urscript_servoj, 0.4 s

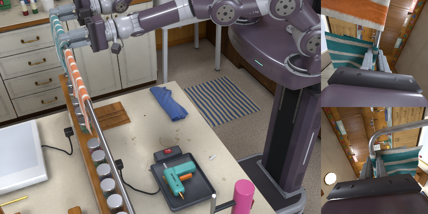R joints 6 49 -3 83 -11 -40 -82, 776 -239 1269, 100 1 -1, -1 0 -100, 15. L joints -26 44 42 24 -122 32 36, 774 -45 1270, 100 1 -1, 1 -1 100, 17. Torso joints 813. Base. Camera 823 925 1780, -25 -72 -64, -93 36 -4
servoj([0.1048, 0.8601, -0.0459, 1.4558, -0.1833, -0.7034, -1.4357]) # right
rq_move(214) # right
servoj([-0.4502, 0.7593, 0.7258, 0.4106, -2.1319, 0.5554, 0.6282]) # left
rq_move(209) # left
set_torso([0.813])
set_base([0.000, 0.000, 0.0000])

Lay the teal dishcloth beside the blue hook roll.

servoj([0.1062, 0.8588, -0.0438, 1.4585, -0.1910, -0.7225, -1.4404]) # right
rq_move(220) # right
servoj([-0.4538, 0.7531, 0.7323, 0.4143, -2.1321, 0.5715, 0.6249]) # left
rq_move(213) # left
set_base([0.000, 0.000, 0.0002])
